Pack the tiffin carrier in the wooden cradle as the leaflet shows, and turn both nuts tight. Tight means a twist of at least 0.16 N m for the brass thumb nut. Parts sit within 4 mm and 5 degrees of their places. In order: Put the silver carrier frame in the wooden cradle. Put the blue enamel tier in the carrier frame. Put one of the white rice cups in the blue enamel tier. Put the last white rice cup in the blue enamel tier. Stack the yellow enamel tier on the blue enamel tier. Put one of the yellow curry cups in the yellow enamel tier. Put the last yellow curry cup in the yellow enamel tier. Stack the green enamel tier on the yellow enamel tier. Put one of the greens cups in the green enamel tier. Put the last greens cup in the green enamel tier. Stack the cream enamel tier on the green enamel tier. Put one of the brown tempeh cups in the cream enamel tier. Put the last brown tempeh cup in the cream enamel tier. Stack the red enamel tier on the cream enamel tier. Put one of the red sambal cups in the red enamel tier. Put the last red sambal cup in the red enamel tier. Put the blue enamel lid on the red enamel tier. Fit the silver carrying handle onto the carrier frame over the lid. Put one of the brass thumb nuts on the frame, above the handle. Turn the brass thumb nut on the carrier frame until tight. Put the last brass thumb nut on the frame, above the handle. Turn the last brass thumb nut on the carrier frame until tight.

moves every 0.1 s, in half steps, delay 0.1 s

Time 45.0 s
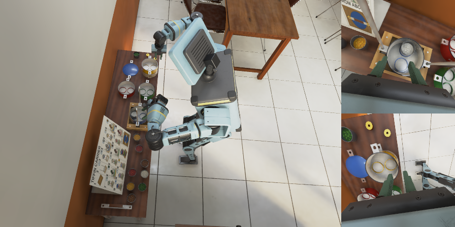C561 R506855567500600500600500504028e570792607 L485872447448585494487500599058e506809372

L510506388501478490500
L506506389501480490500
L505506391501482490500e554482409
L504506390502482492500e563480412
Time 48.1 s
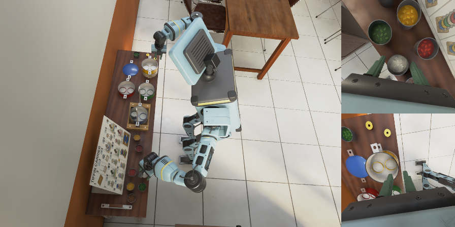C561 R506855567500600500600500504028e570792607 L489890350481597482433500574068e557801321

hold
L500500500500500500479
hold
hold
hold
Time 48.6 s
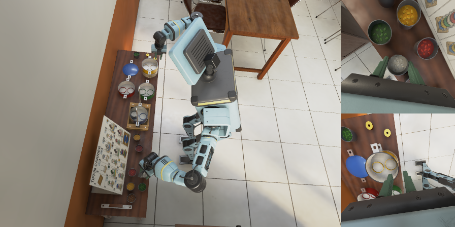C561 R506855567500600500600500504028e570792607 L489890350481597482433500574051e557801321

hold
L500500500500500500495
L500492500
L500478500
L500462504
L500452512
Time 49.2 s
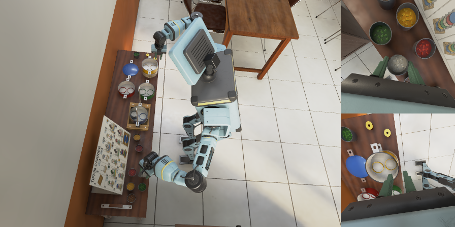C561 R506855567500600500600500504028e570792607 L490886350481597482433500574051e559800320

L495444532500504500500
L494442559500506500500
L494448582500512500500
L491458593500520500500
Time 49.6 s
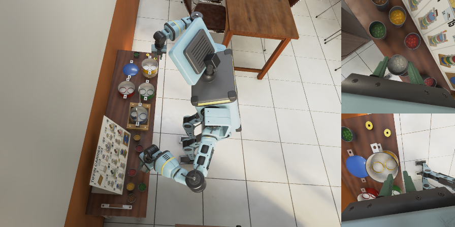C561 R506855567500600500600500504028e570792607 L488873364479596484438500579051e555799321

L491466597502522499500e442492524
L490470600502520499500
L491472602500518500500
L491472602500516500500
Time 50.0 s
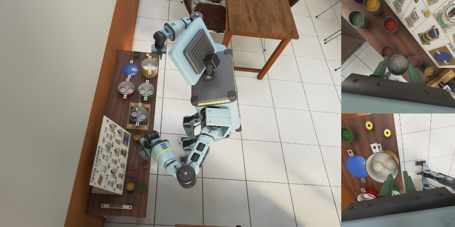C561 R506855567500600500600500504028e570792607 L487867383478597487449500586051e542798328

L491470602500516500500
L491470602500516500500e426488556
L493472601500518500500e429484561
L492472599500518500500
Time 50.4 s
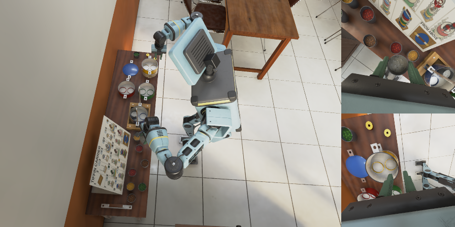C561 R506855567500600500600500504028e570792607 L485860406476597489460501592051e525796340

L491472602502516499500
L491472602502516499500
L490472600500516500500
L493470601500518500500e451482583
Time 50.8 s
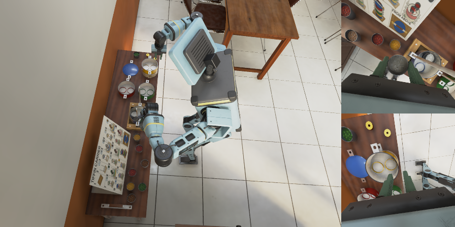C561 R506855567500600500600500504028e570792607 L484854428476597492472501596051e512794356

L493476601501520502500e457482582
L492488599501526502500e464492582
L492514592500526500500e471510574
L493544580500522500500e477524568
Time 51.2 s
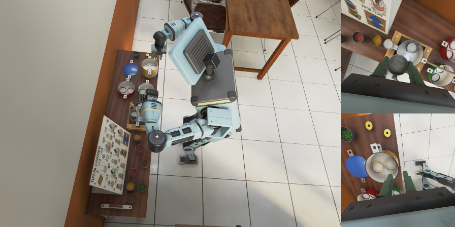C561 R506855567500600500600500504028e570792607 L482854451475597497491501600051e504792374

L496574558500518500500e485540550
L497586531503516501500e495548528
L500578512503514501500
L501558502500510500500
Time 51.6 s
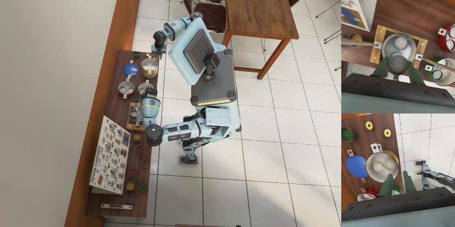C561 R506855567500600500600500504028e570792607 L481869458474597500502500600051e502801381

L500534500500506500500
L500514500
hold
hold
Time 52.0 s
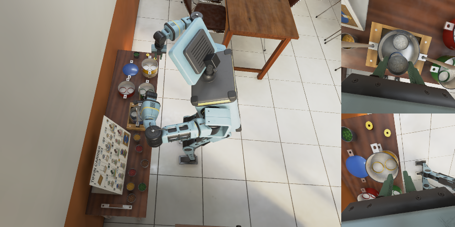C561 R506855567500600500600500504028e570792607 L481873458474597501504500600051e502804381

hold
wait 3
L502522499
L503546498
L504550500
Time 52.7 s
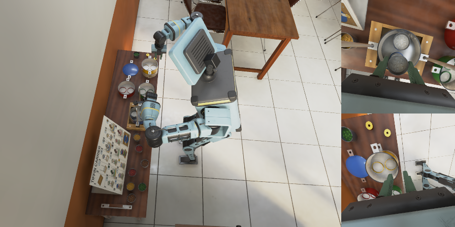C561 R506855567500600500600500504028e570792607 L482878458475597501504500600051e503807382

L502542499
L500532500
L500526500
L500512500
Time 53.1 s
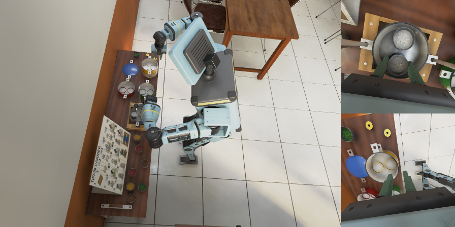C561 R506855567500600500600500504028e570792607 L482886458474597501504500600051e503811383

hold
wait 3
L502504499500500500510
L502504499500500500507
hold
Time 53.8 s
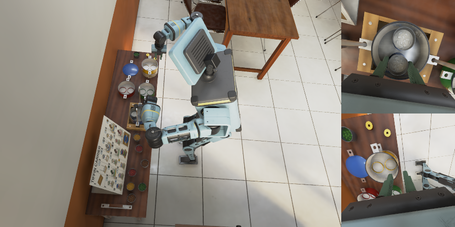C561 R506855567500600500600500504028e570792607 L482886458474597501504500600060e503811383

hold
R500510500 L500484500
R500528500 L500456500
R500546500 L506442499
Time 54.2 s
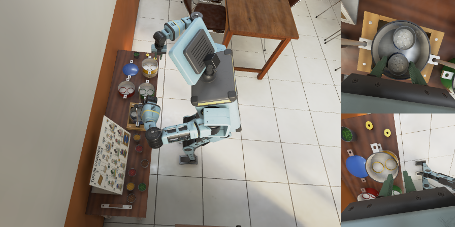C561 R505857567500600500600500504028e570793607 L482884458474597501504500600058e503809382

R500558500 L520446498500496500500
R500556500 L541458491499492503500e498472492
R500542500 L565468477499488503500
R500524500e498500501 L560478452500484504500
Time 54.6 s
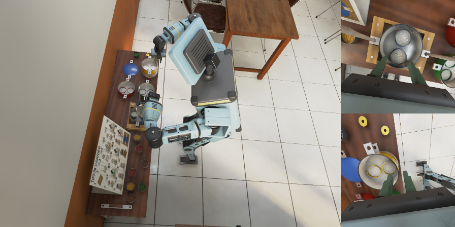C561 R506868567500600500600500504028e568795607 L489873456473596500500500600058e503803379

Re498492501 L529486421498480505500
L499490402498478505509
L483492397500480504500
L477492398500484504500
